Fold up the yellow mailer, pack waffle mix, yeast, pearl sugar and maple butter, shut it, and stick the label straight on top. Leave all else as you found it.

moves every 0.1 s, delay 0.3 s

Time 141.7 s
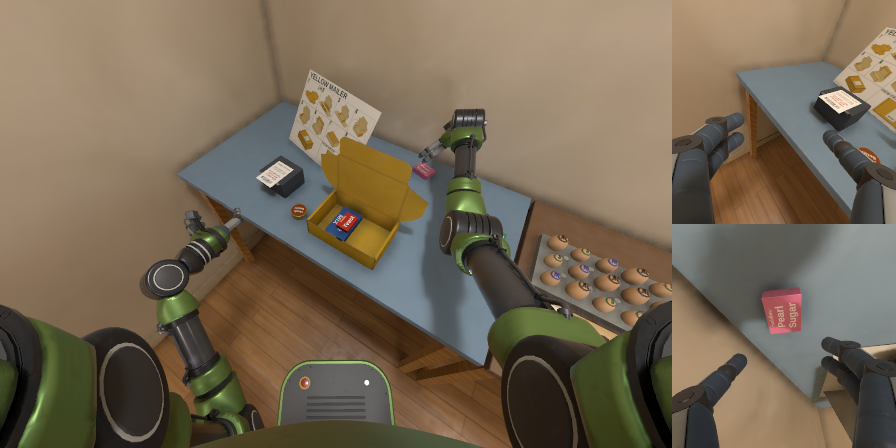C556 R591651434473589536420500440082t500450646i512549647m488549646e574614320 L419639351476541588595491530087t500552645i512449647m488448646e454656229

R500516497m500495500
R501528496500499500500t500504500i500495500m500495500
R501537497t500504500i500495500m500495500
R501540497t500504500i500495500m500495500
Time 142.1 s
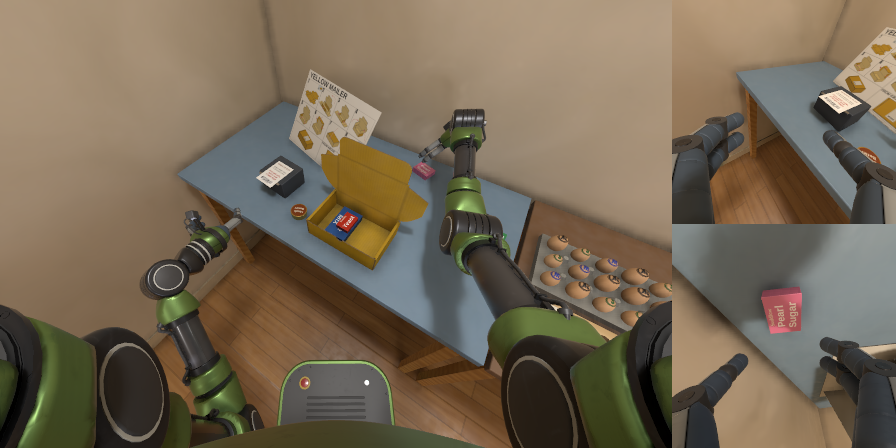C556 R591652434473589536420500440077t500452646i512546647m488546646e574614320 L419639351476541588595491530087t500552645i512449647m488448646e454656229

R500539497t500504500i500495500m500495500
R500533498t500505500i500495500m500495500
R499527498t500505500i500495500m500495500
R499518499t500505500i500495500m500495500
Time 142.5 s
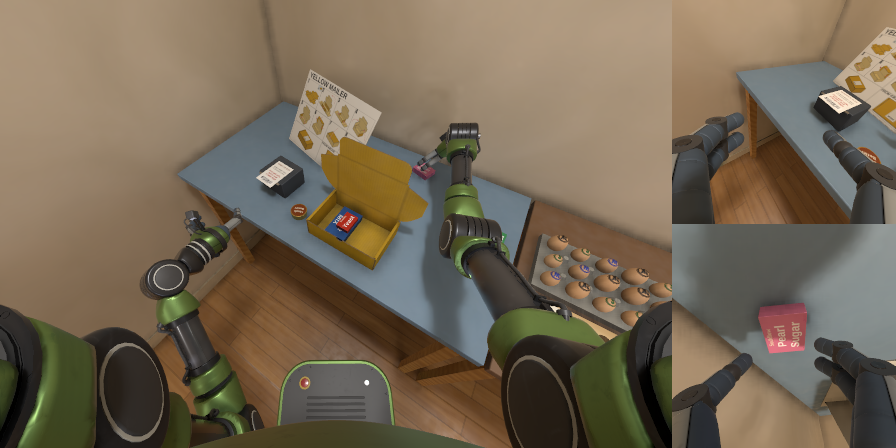C556 R591664434472589535421500439065t500457646i512539647m488540646e574616318 L419639351476541588595491530087t500552645i512449647m488448646e454656229

Rt500505500i500495500m500495500
Rt500505500i500495500m500495500
Rt500502500i500495500m500499500
Rt500500499
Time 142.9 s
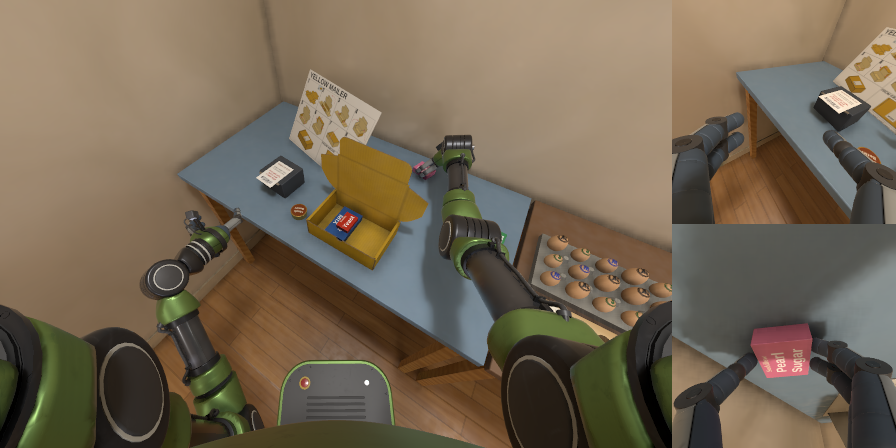C556 R591671434472589536421500439054t500463646i512534647m488534646e574617318 L419639351476541588595491530087t500552645i512449647m488448646e454656229

Rt500502499i500499500m500499500
Rt500506499i500497500m500496500
Rt500510499i500494499m500493499
Ri500493499m500492499
Ri500492499
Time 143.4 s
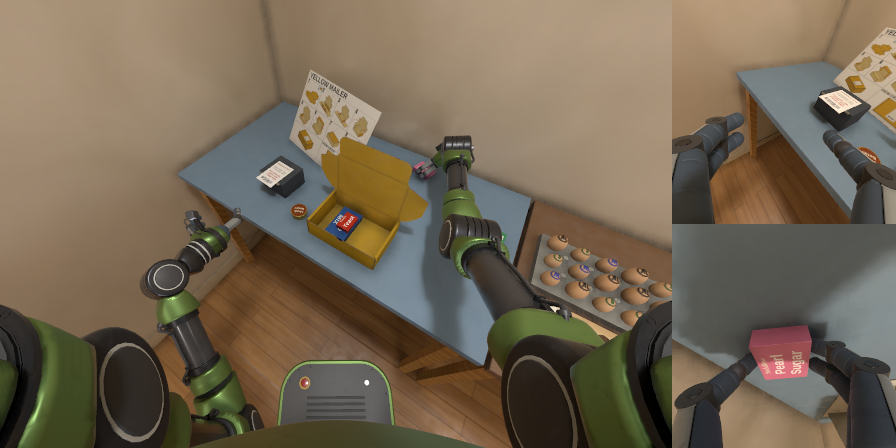C556 R591671434472589535421500439053t500464645i512534647m488534647e574616319 L420639351476541588595491530087t500552645i512449647m488448646e454656229

Rm500491499
Ri500492499
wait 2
R501492499
R501478498
R501460495504502502500
R501446488509505505500
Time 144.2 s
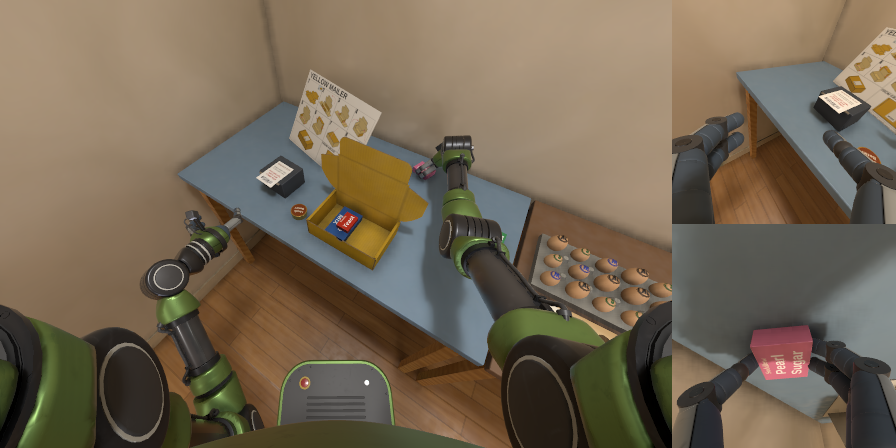C556 R591671434472589535421500439050t500466645i512533646m488533647e574616319 L420639351476541588595491530087t500552645i512449647m488448646e454656229

R503446476516512513500
R505456463522519523500
R506471453524525534500
R506484449523528542500
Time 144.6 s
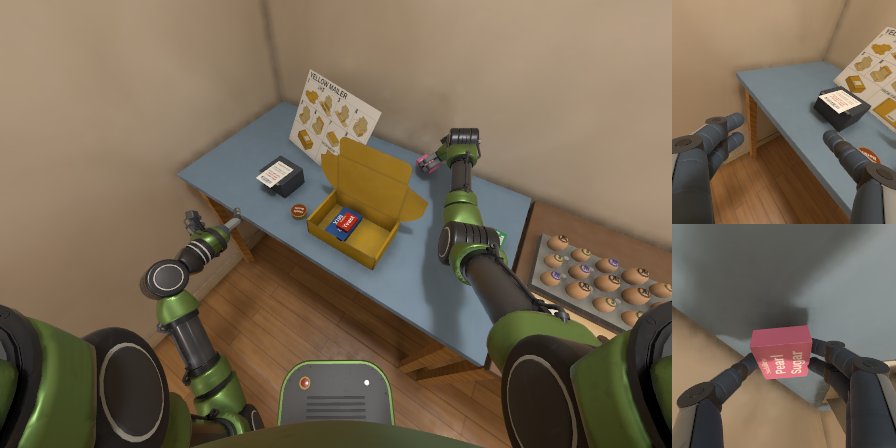C556 R591660432471587541419501441050t500466646i512533646m488533647e574620316 L419639350476541588595491530087t500552645i512449647m488448646e454656228

R506493449519529547500
R506500451516529550500
R505504454512528551500
R504506456510527552500
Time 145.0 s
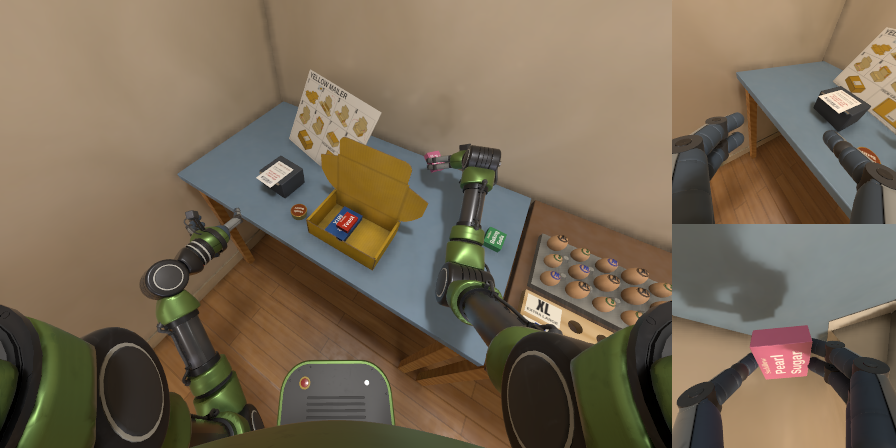C556 R593650418459556572409477466050t500466646i512533646m488533647e574641294 L419639351476541588595491530087t500552645i512449647m488448646e454656229

R504506458508527552500
R503506459506527553500
R502506460505526553500
R502506461504526554500
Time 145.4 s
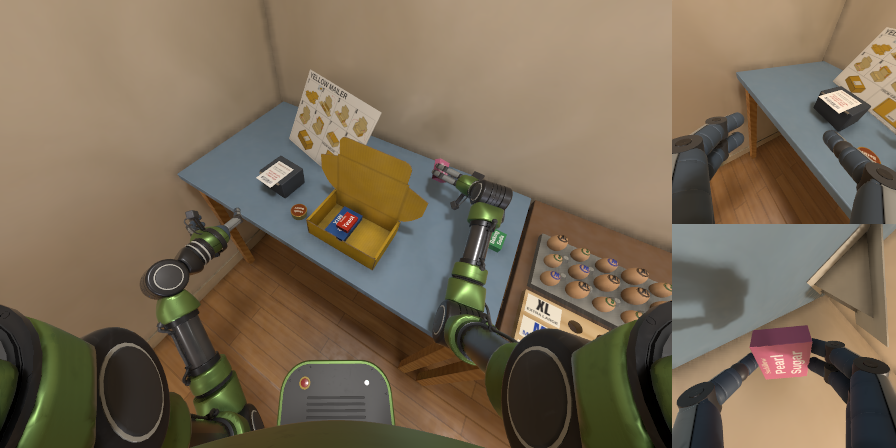C556 R594651406460527588423438484050t500466646i512533646m488533647e572649280 L419639351476541588595491530087t500552645i512449647m488448646e454656229

R502506461503525554500
R501505462502525554500
R501504462501525554500
R501504462500524554500
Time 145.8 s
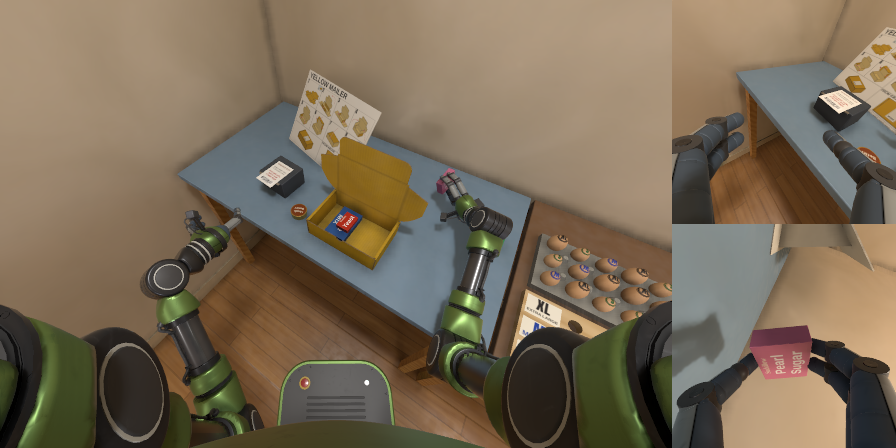C556 R596653393482502598474403497050t500465646i512533646m488533647e566655261 L419639351476541588595491530087t500552645i512449647m488448646e454656229

R501503461499524554500
R502503460498523554500
R502502459497523555500
R502502459496523555500
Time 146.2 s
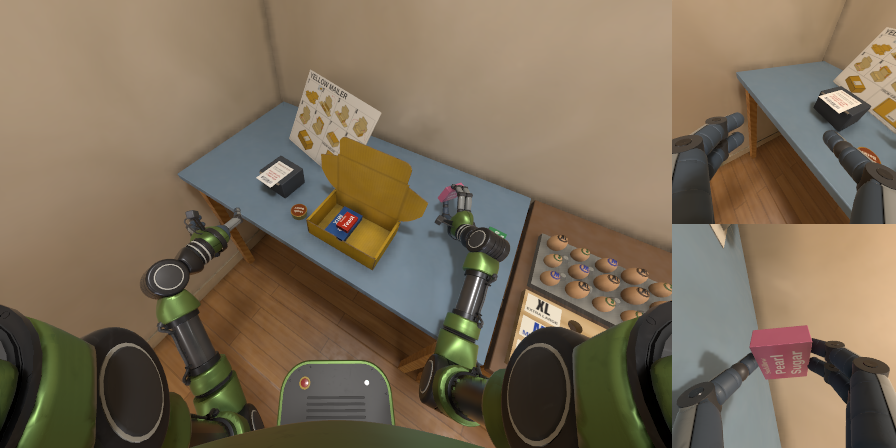C556 R597654381509499600531405496050t500465646i512533646m488533647e560657249 L419639351476541588595491530087t500552645i512449647m488448646e454656229

R503501457496523555500
R503502455495523554500
R504502452495523554500
R505502449495523554500
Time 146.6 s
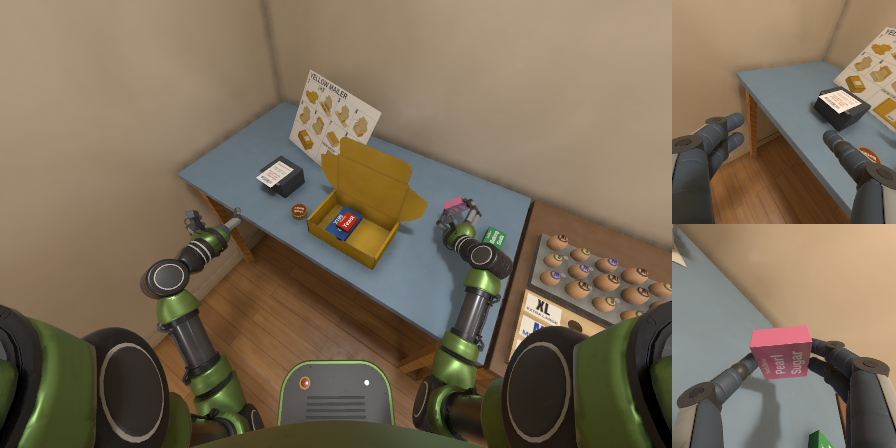C556 R598655370529512595573433487050t500465646i512533646m488533647e556658242 L419639351476541588595491530087t500552645i512449647m488448646e454656229

R505502449495522550500
R505502451496520543500
R504501462497515531500
R502501476498510518500
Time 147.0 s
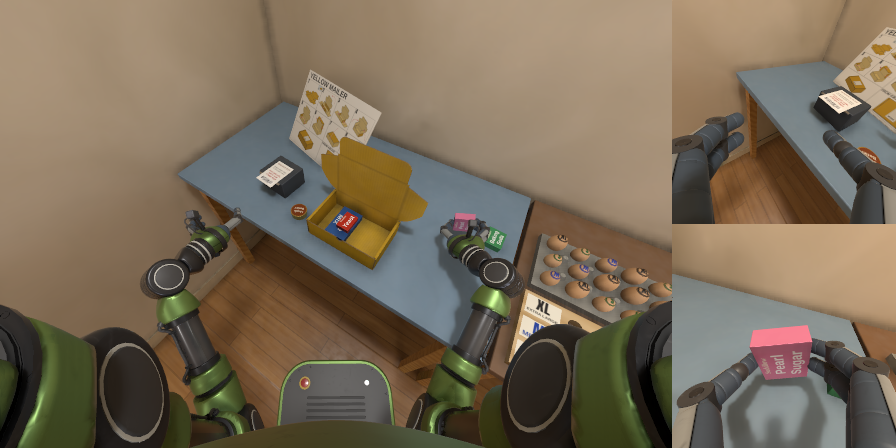C556 R600657353537541584593487465050t500465646i512533646m488533647e549657232 L419639351476541588595491530087t500552645i512449647m488448646e454656229

R501500489
hold
R500500499500500501500
hold
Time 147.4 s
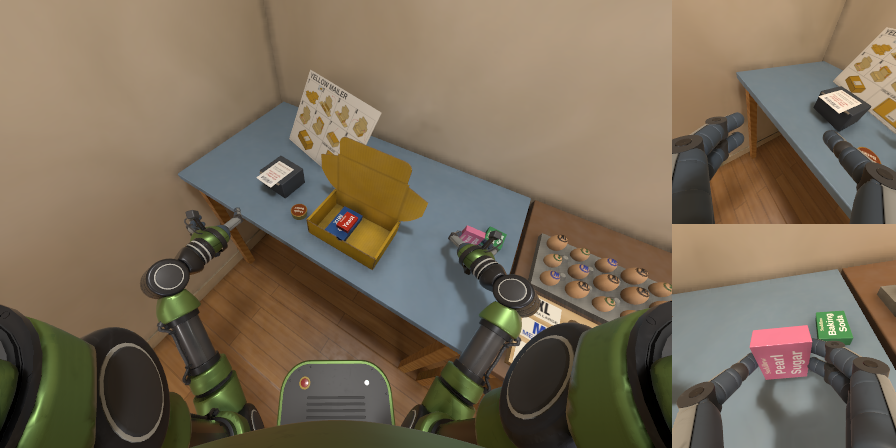C556 R601657344535553578588510453050t500465646i512533646m488533647e545656229 L420639351476541588595491530087t500552645i512449647m488448646e454656230

R500499499
hold
hold
R500497499 L500497499
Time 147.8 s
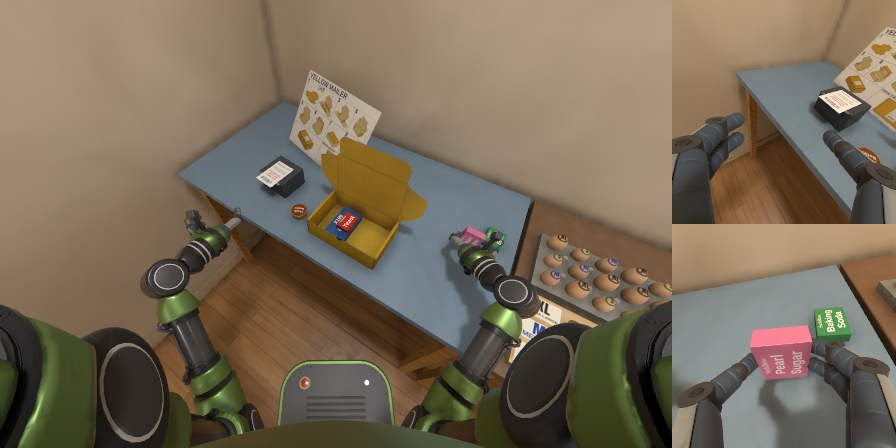C556 R601657343535553577587512453050t500465646i512533646m488533647e545656229 L420639351476541588595491530087t500552645i512449647m488448646e454656229

R500490499e500491500 L500490499e500491500
R500480499e500482500 L500480499e500482500
R500471499e501474500 L500471499e499474501
R500466499e501472501 L500466499e499472502
R500467499e501471501 L500467499e499471502
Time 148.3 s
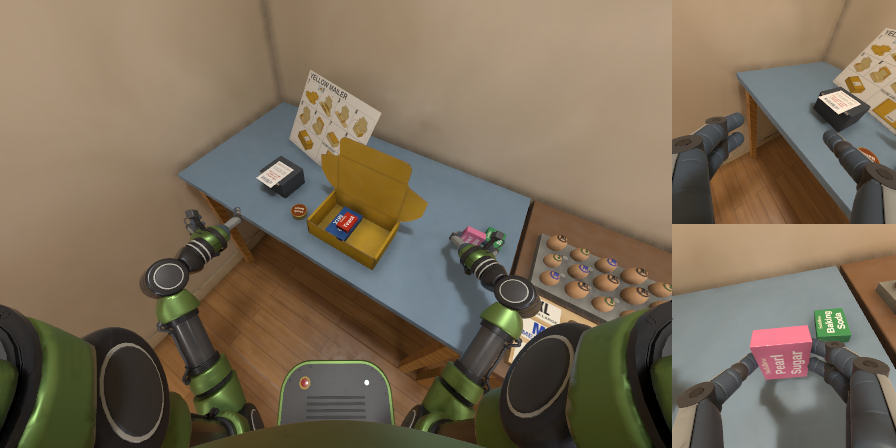C556 R601657343535553577587512453050t500465646i512533646m488533647e545656229 L420639351476541588595491530087t500552645i512449647m488448646e454656230

R500469499e500471500 L500470499e500471500
R500475499e499471498 L500476499e502470497
Re499478498 Le502478497
hold
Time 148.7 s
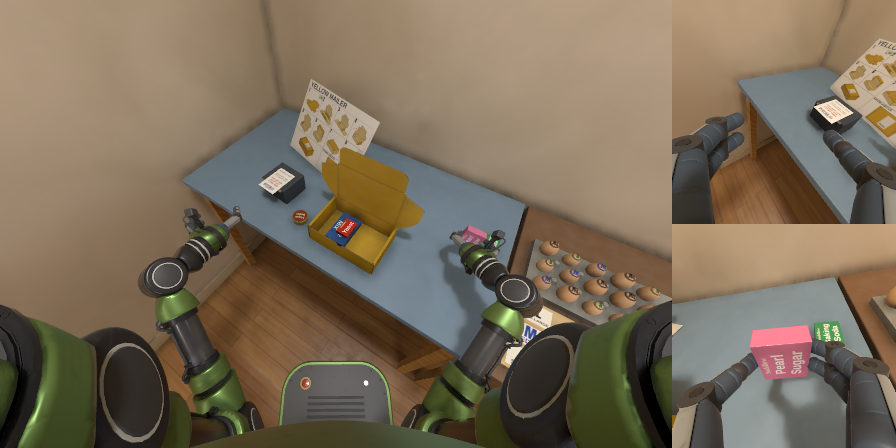C556 R601656343535553577587512453050t500465646i512533646m488533647e545656229 L420638351476541588595491530087t500552645i512449647m488448646e454656230

hold
L500498499
hold
hold
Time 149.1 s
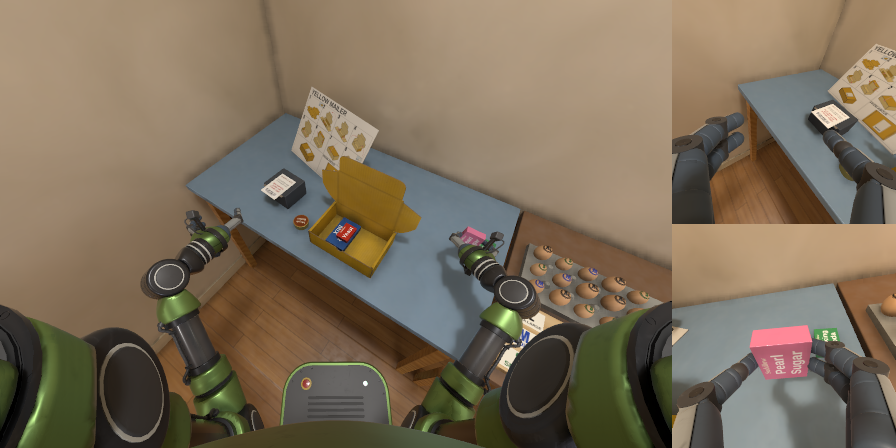C556 R601658343535553577587512453050t500465646i512533646m488533647e545656229 L420640351476541588595491530087t500552645i512449647m488448646e454656229

B500503497
B499510488
B497522474
B496534460
B495544449
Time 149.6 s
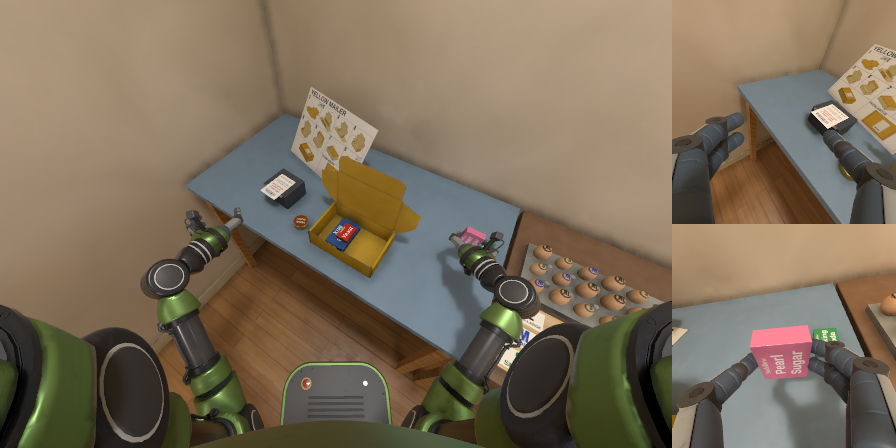C556 R601658343534553577587512453050t500465646i512533646m488533647e544656228 L419639351476541588595491530087t500552645i512449647m488448646e453656229

B495552440
B495559432
B496563426
B496565424
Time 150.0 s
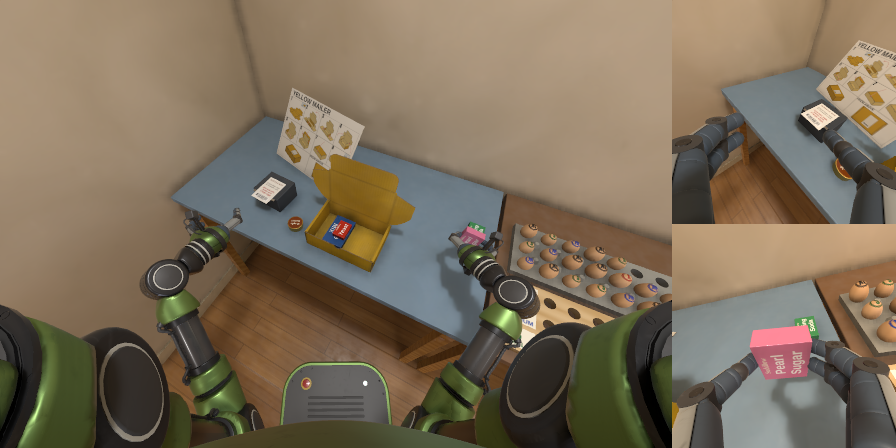C556 R601657343534553577587512453050t500465646i512533646m488533647e544656229 L419639351476541588595491530087t500552645i512449647m488448646e453656230

B496564425
B495562428
B495557433
B496550441
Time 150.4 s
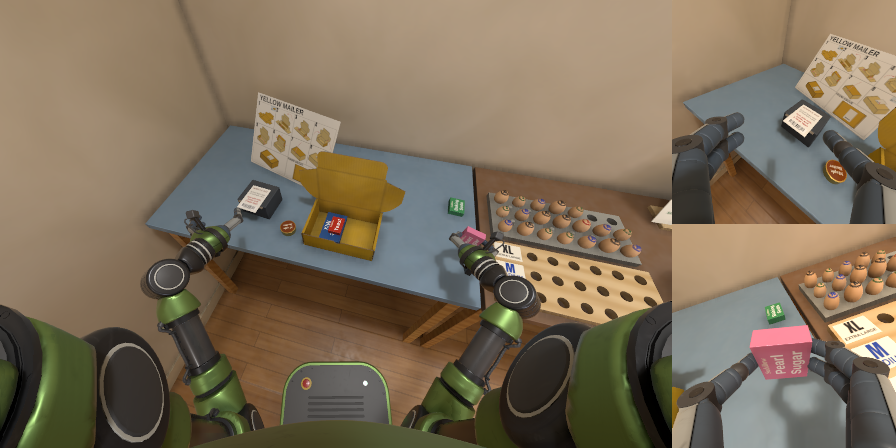C556 R601657343534553577587512453050t500465646i512533646m488533647e545656229 L420639351476541588595491530087t500552645i512449647m488448646e454656230

B496541451
B497531462
B498520475
B499509489
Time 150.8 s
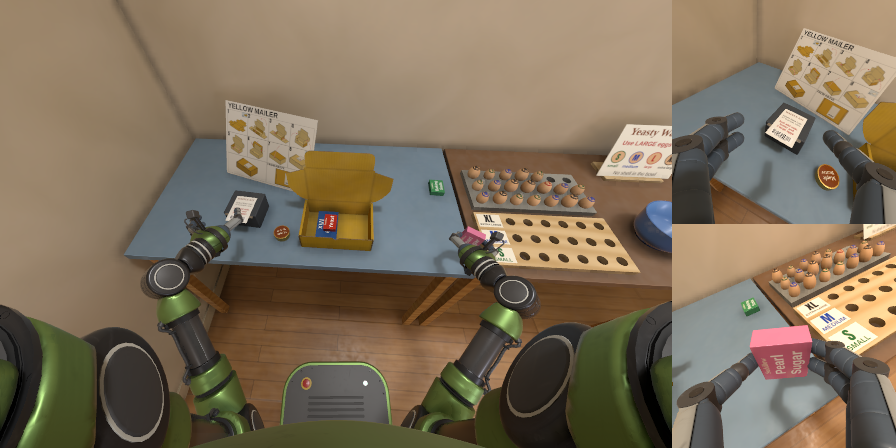C556 R602657343535553577587511453050t500465646i512533646m488533647e546656229 L420639351477541588595491530087t500552645i512449647m488448646e455656230

hold
hold
hold
hold
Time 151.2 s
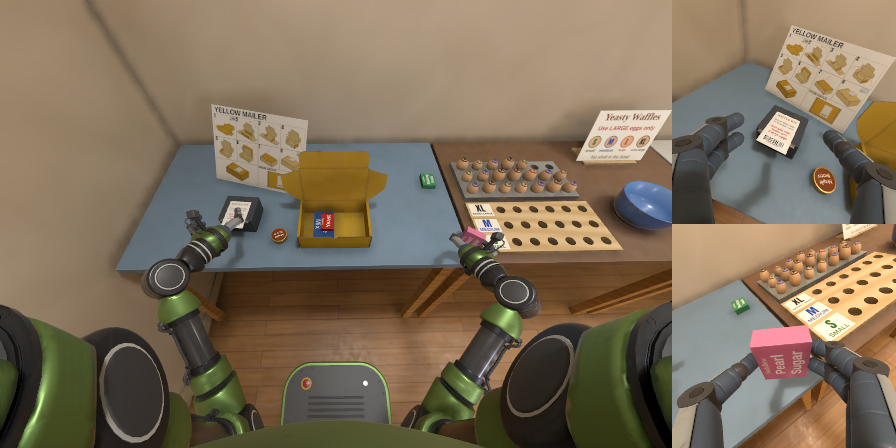C556 R602657343535553577587512453050t500465646i512533646m488533647e546656229 L420639351477541588595491529087t500552645i512449647m488448646e455656229

hold
hold
hold
hold
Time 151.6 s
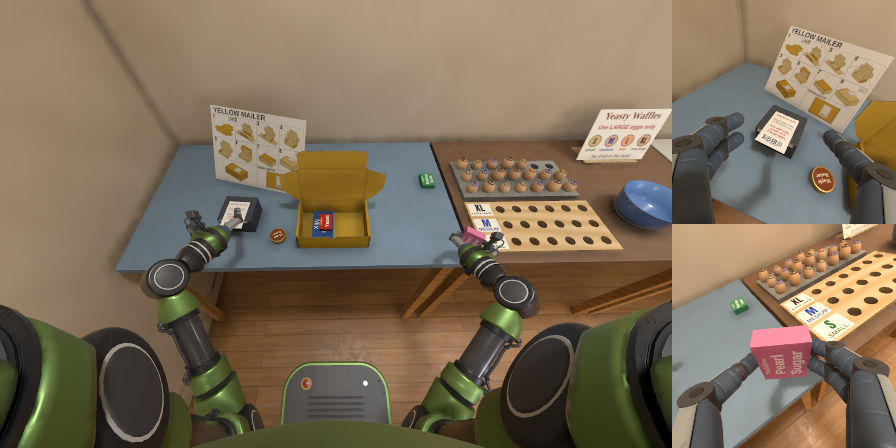C556 R601657343535553577587512453050t500465646i512533646m488533647e545656229 L420639351476541588595491530087t500552645i512449647m488448646e454656229

R488499503501494491500
R476498507503486482500
R462497512505478469500
R456497514507472460500
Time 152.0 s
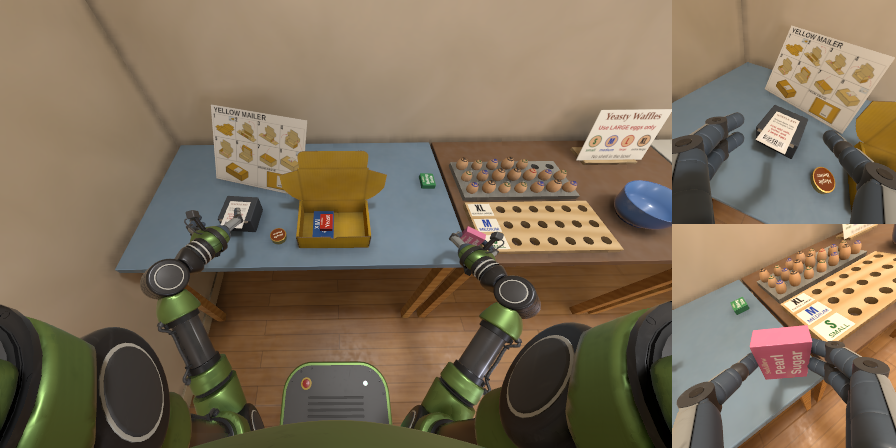C556 R601657343535553578588510454050t500465646i512533646m488533647e545656228 L420639351476541588595491530087t500552645i512449647m488448646e454656229

R454497515509469455500
R455497514510468452500i500494499m500492497
R458498514512467452500
R460498513513467451500
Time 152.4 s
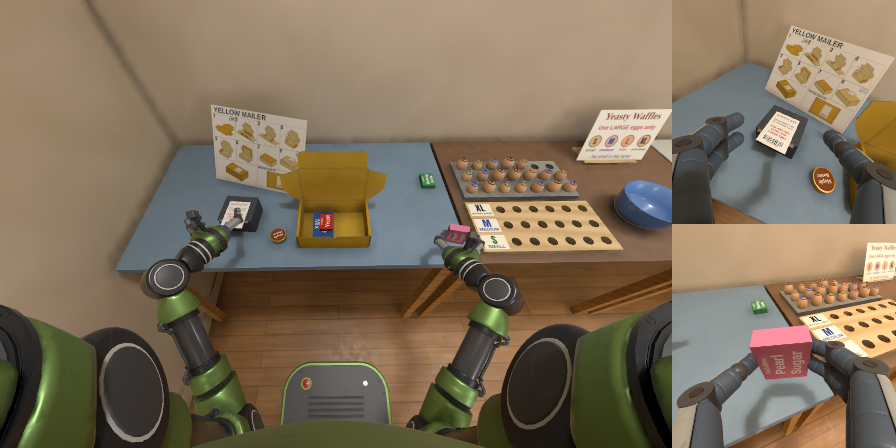C556 R588656348530535589595477478050t500465646i512533646m488533647e545655224 L420639351476541588595491530087t500552645i512449647m488448646e454656229

R463498513514467451500
R465498513515467451500
R467499513515466452500
R468500513516466452500
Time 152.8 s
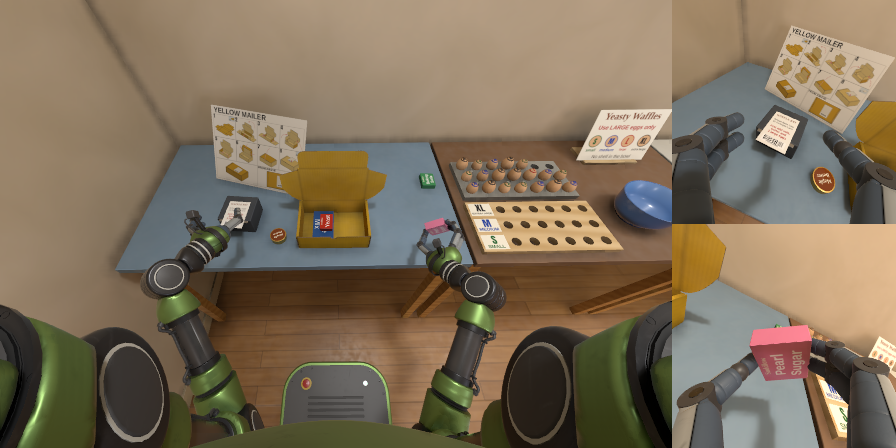C556 R575655353508512599574432502050t500465646i512533646m488532646e547655222 L420639351476541588595491530087t500552645i512449647m488448646e454656229

R469500513516466453500
R470501513517466453500
R470500513517465454500
R471500513517464454500
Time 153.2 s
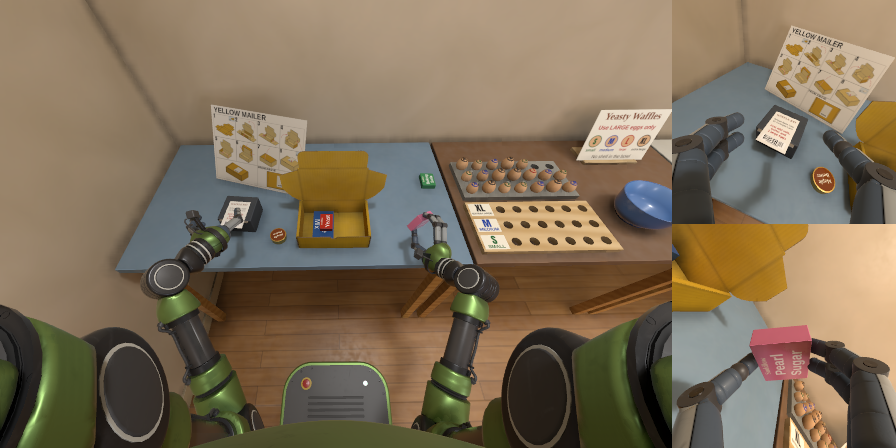C556 R564655357475499597528404506050t500465646i512533646m488532646e550656227 L420639351476541588595491530087t500552645i512449647m488448646e454656229

R471500513517464455500
R471501514518464455500
R471501514518463456500
R471501514518462456500
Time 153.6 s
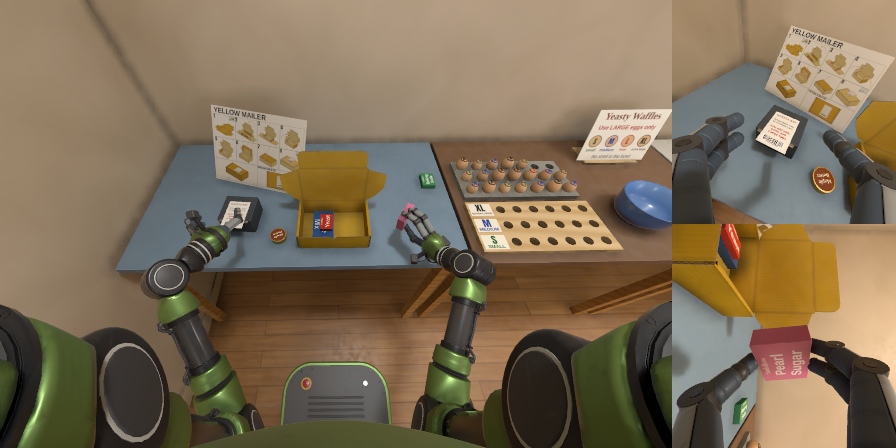C556 R554655361440504580479403489050t500465646i512533646m488532646e555657237 L420639351476541588595491530087t500552645i512449647m488448646e454656229

R471500514518462457500
R469501514518461457500
R468501514518460458500
R466501515518460459500
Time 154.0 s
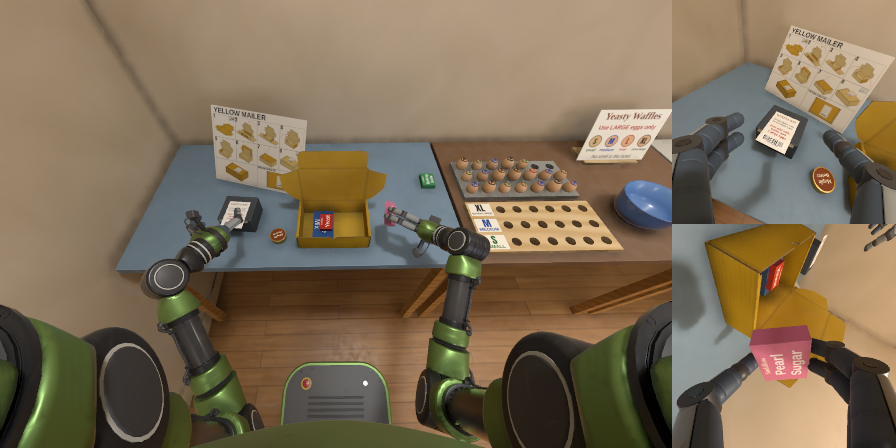C556 R544656366419525553449426456050t500465646i512533646m488532646e559657249 L420639351476541588595491530087t500552645i512449647m488448646e454656229

R464502515518459460500
R462502516518458460500
R458503517517457461500
R456503517516457462500
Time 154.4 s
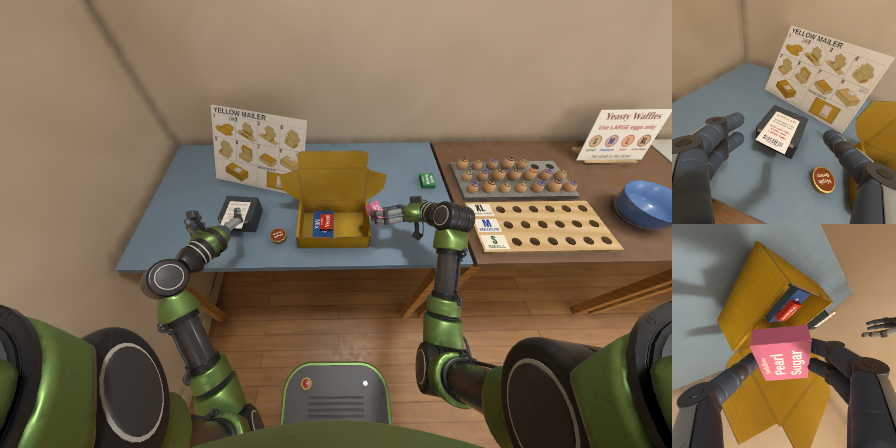C556 R535657369418550528448458426050t500465646i512533646m488532646e560656260 L420639351476541588595491530087t500552645i512449647m488448646e454656229

R456504516514461467500
R460504514511467473500
R472502510507478483500
R485500505504488491500
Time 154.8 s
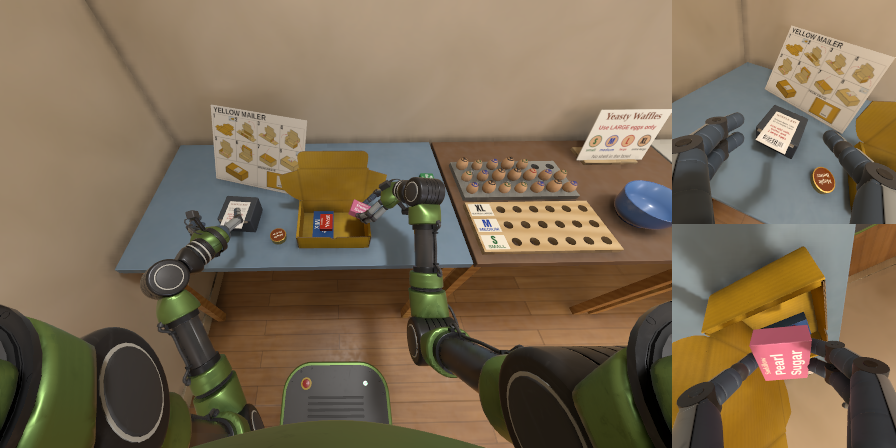C556 R521660374442581504483493402050t500465646i512533646m488532646e555651277 L420639351476541588595491530087t500552645i512449647m488448646e454656229

hold
hold
hold
hold
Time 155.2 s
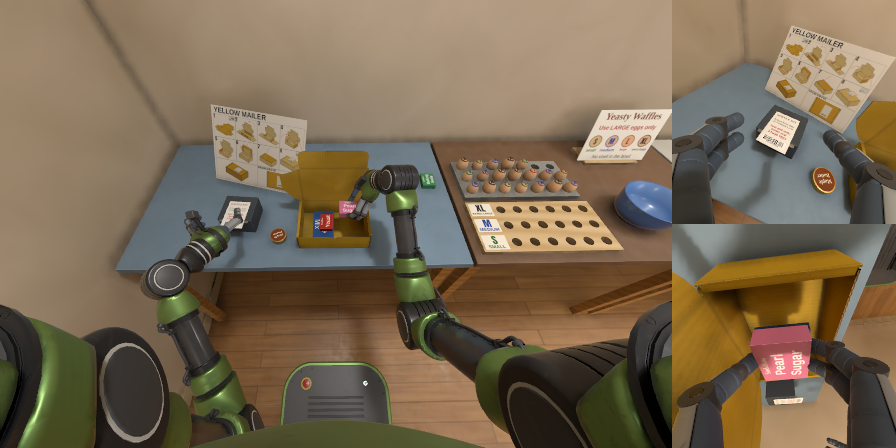C556 R515661377454589499501500400050t500465646i512533646m488532646e552649282 L420639351476541588595491530087t500552645i512449647m488448646e455656229

R501512499
R501525499
R501540499
R500549499
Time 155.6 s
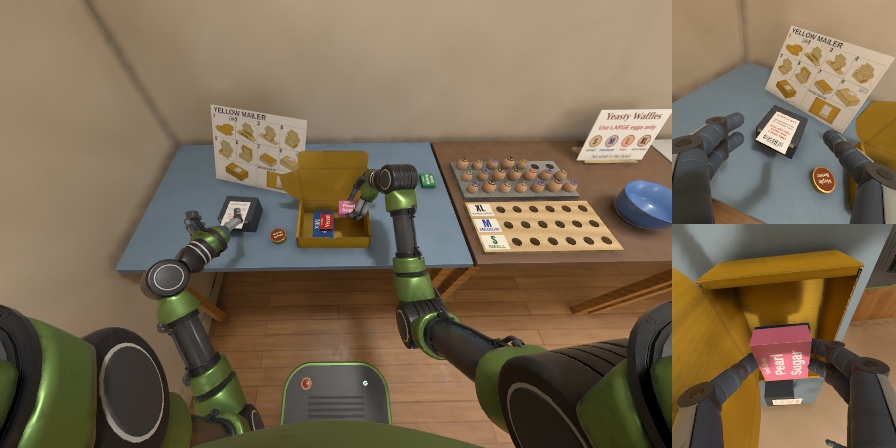C556 R514661377454589499502500400050t500465646i512533646m488532646e551648283 L420639351476541588595491530087t500552645i512449647m488448646e454656229

R500551499
R500547498
R500539498
R501531498
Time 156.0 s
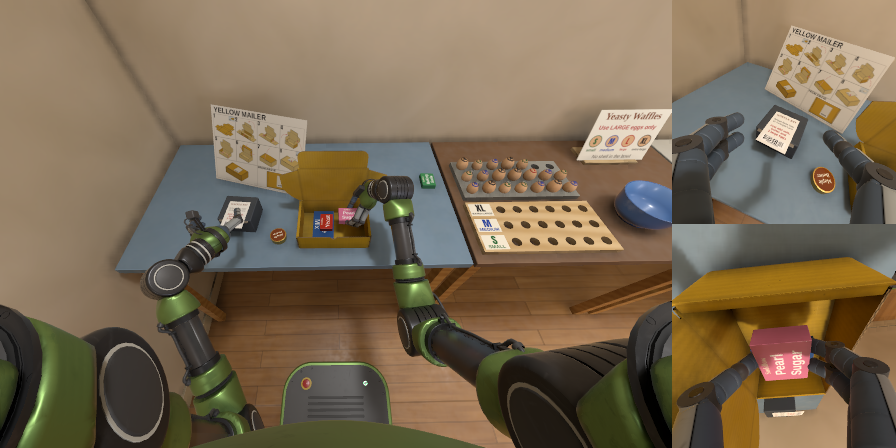C556 R514673377454589499502500400050t500465646i512533646m488532646e552650279 L420639351476541588595491530087t500552645i512449647m488448646e454656229

R501519499
R501510499
Ri500493499m500493500
hold
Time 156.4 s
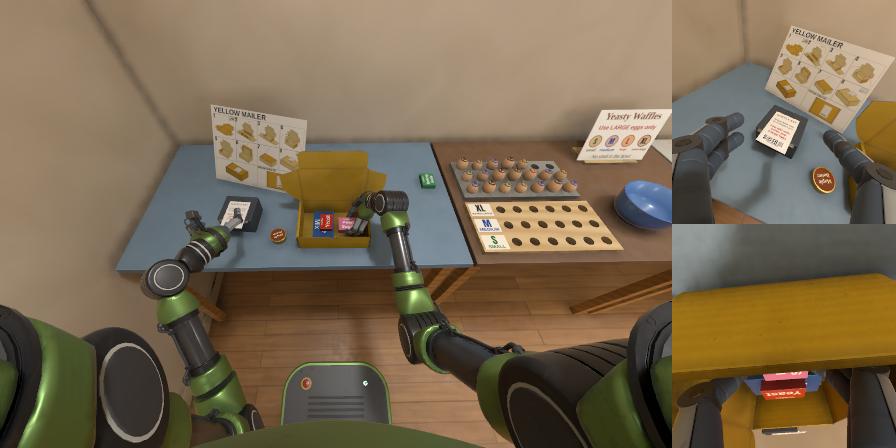C556 R514685377454589499502500400050t500465646i512533646m488532646e552651276 L420639351476541588595491530087t500552645i512449647m488448646e454656229

hold
R500489499t500507499i500495499m500494499 L512508505494502500500t500499500i500502499m500502500
R500477499t500502500i500498500m500498500 L525518513487505499500t500496500m500503500
R502460500500501500500t500499500i500501500m500501500 L542529523475510499500t500499500m500502500
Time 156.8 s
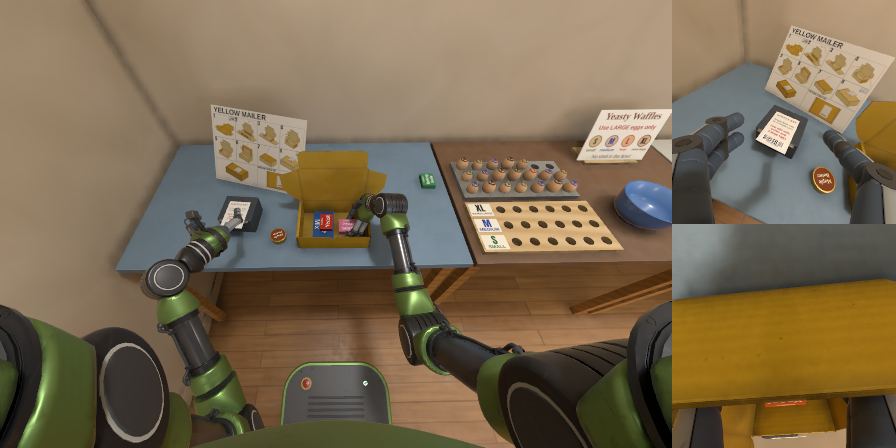C556 R514687377454589499502500400050t500465646i512533646m488533647e553652275 L420639351476541588595491530087t500552645i512449647m488448646e454656229

R506450501500503503500t500498500i500502500m500502500 L553537530465514498500
R513450501496514513500t500497500i500503500m500503500 L559543534458516498500
R519458501492525524500t500496500i500504500m500504500 L560546534456516498500
R523469500487534533500t500493500i500507500m500507500 L552544528464513498500
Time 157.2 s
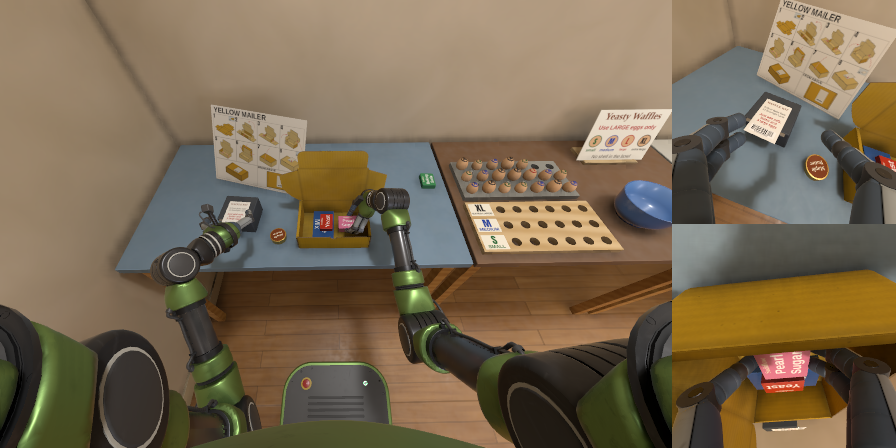C556 R515680377454589500501500400053t500464646i512534647m488534647e552651276 L428646356482554582597494524083t500550645i512451646m488450646e451657233

R525477499484538537500 L541538521474509499500
R525483499481539539500 L526526511485506499500
R525488499479539540500t500499500i500502500m500502500
R524491499478538541500 L505505501
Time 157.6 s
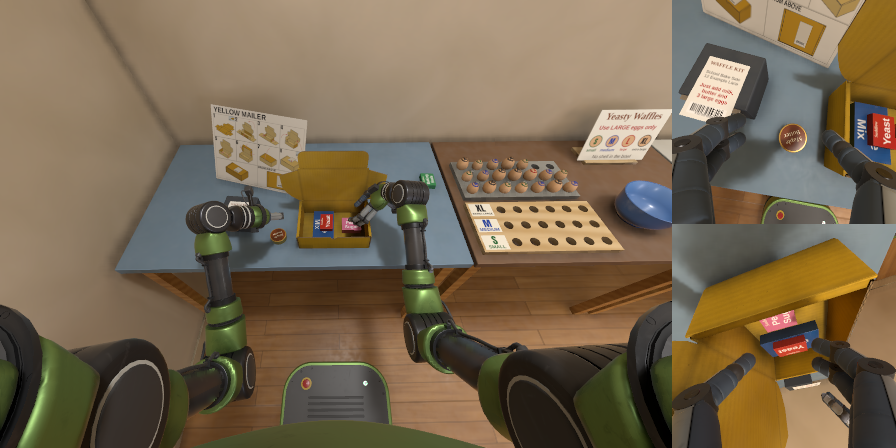C556 R520667377435575507477488403064t500458646i512539647m488539647e555651275 L446661365495584553600500510083t500551645i512451646m488450646e444656257

R523494499477538541500i500501500
R522496499477537541500 L500501500500500500500
R521498500476536541500
R521499499476535541500
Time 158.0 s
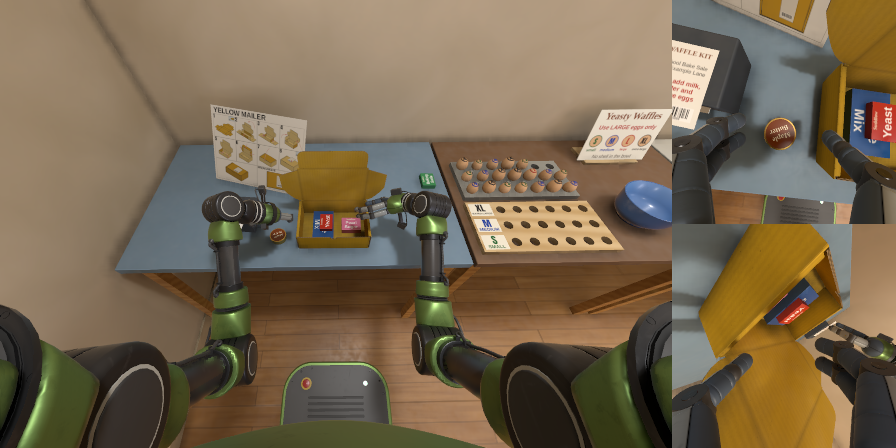C556 R527662378415545526453453426068t500456646i512542647m488542647e559654269 L450666367497589545600500506083t500551645i512451646m488450646e444655264

R520499499475535542500 L500499499
R520499499475534542500
R519499499475534543500
R520500499474533543500
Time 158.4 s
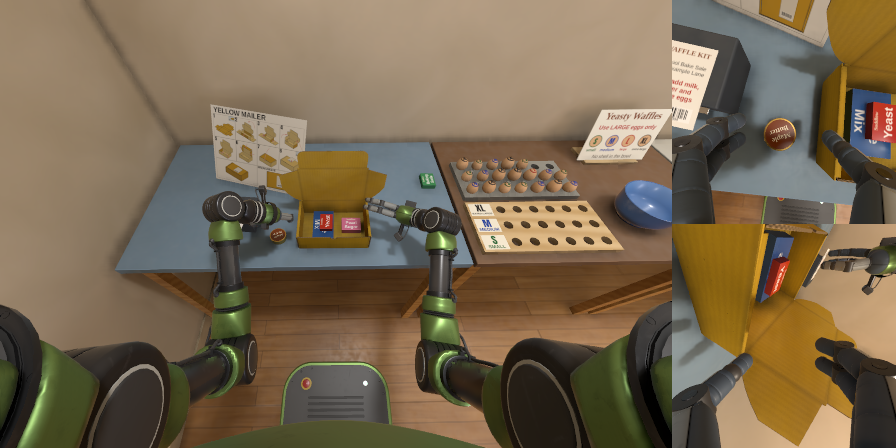C556 R534661379418514555463414466068t500456646i512542647m488542647e560656258 L450667367497589545600500506083t500551645i512451646m488450646e444655264

R519500499474533543500
R520499500474532543500
R520498500474531543500
R520498501473530544500
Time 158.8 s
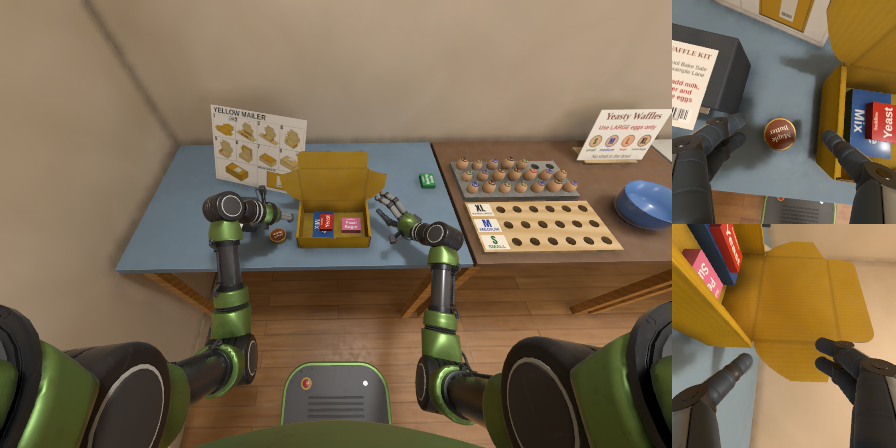C556 R541660379440499580501400500068t500456646i512542647m488542647e559657251 L450666367497589545600500506083t500551645i512451646m488450646e444655264

R521497501473530545500
R521496502473529545500
R523496502473529545500
R524496503473528545500
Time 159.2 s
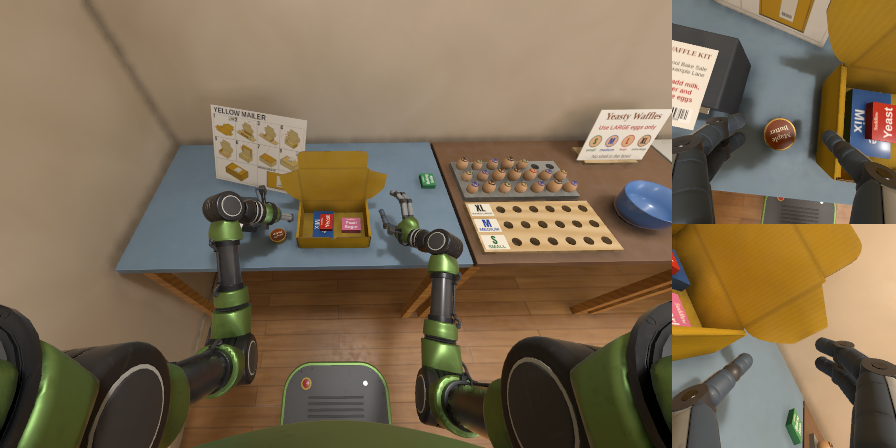C556 R548660380470504595549415519068t500456646i512542647m488542647e558657247 L450666367497589545600500506083t500551645i512451646m488450646e444655264

R526495503473528546500
R529495504473527546500
R532494504473527545500
R532495504476524541500
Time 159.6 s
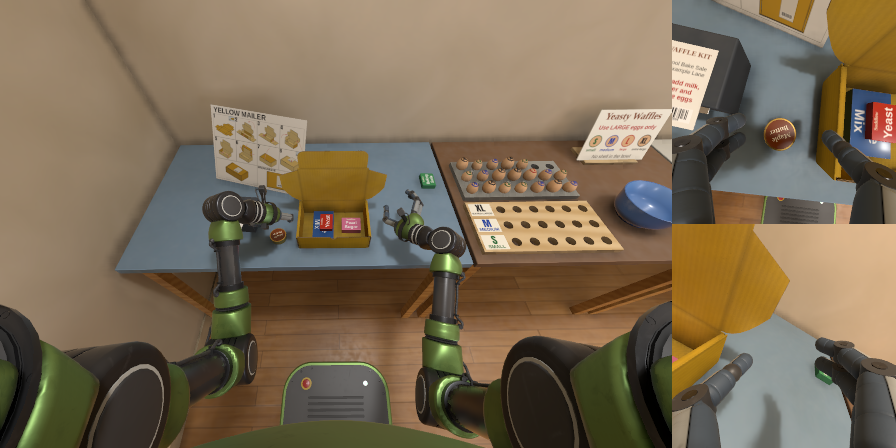C556 R556659382494524597588455517068t500456646i512542647m488542647e558657248 L450666367497589545600500506083t500551645i512451646m488450646e444655264

R529495504480520534500
R520497502487513523500
hold
hold
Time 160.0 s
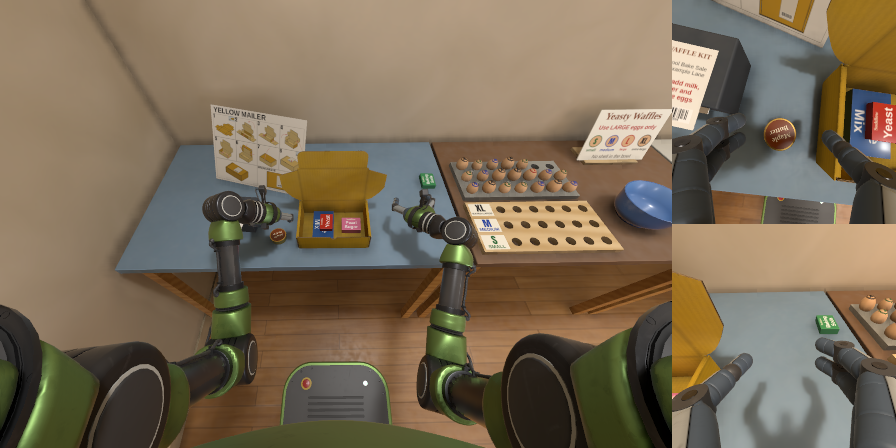C556 R566658383502548587600501497068t500456646i512542647m488542647e560657254 L450666367497589545600500506083t500551645i512451646m488450646e444655264

hold
hold
hold
L499509498t500495500i500505500m500505500
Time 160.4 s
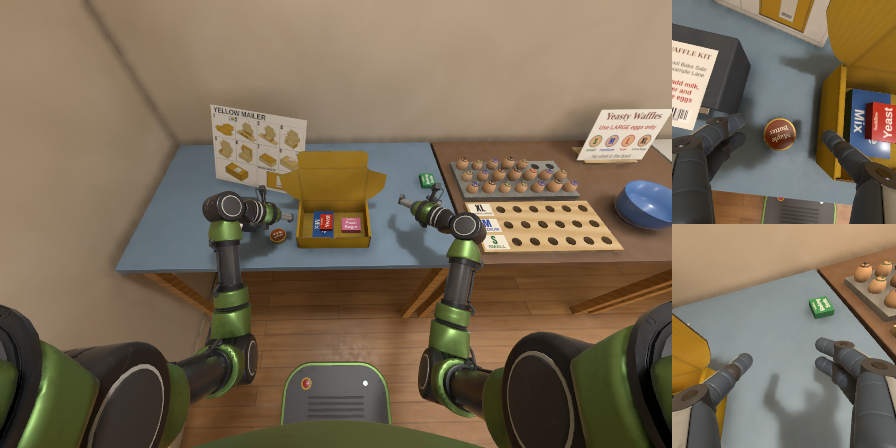C556 R568658383502554584599511491068t500456646i512542647m488542647e561656256 L450666367497589545600500506083t500551645i512451646m488450646e444655264

L499520498i500506500m500506500
L498533498t500494500i500506500
L498539498t500495500i500506500m500505500
L499540498t500495500i500505500m500505500
L499537498t500495500i500505500m500505500
